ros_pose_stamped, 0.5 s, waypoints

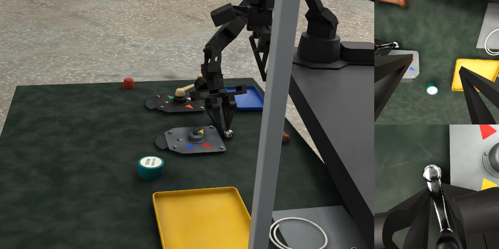R 397 -83 770, -17 40 -90, 93 37 -1, 16. L 343 92 991, -3 2 -100, 4 100 2, 66. Camera 533 1106 1354, -3 -90 -44, -100 2 3
right_pose: {position: {x: 0.3974, y: -0.0830, z: 0.7701}, orientation: {x: -0.548, y: -0.806, z: -0.121, w: 0.185}}
right_gripper: {position: 0.0163}
left_pose: {position: {x: 0.3426, y: 0.0921, z: 0.9907}, orientation: {x: -0.018, y: -1.000, z: -0.009, w: 0.015}}
left_gripper: {position: 0.0660}

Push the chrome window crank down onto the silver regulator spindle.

right_pose: {position: {x: 0.4112, y: -0.0728, z: 0.8363}, orientation: {x: -0.701, y: -0.693, z: -0.104, w: 0.135}}
right_gripper: {position: 0.0063}
left_pose: {position: {x: 0.3427, y: 0.0922, z: 0.9906}, orientation: {x: -0.018, y: -1.000, z: -0.009, w: 0.015}}
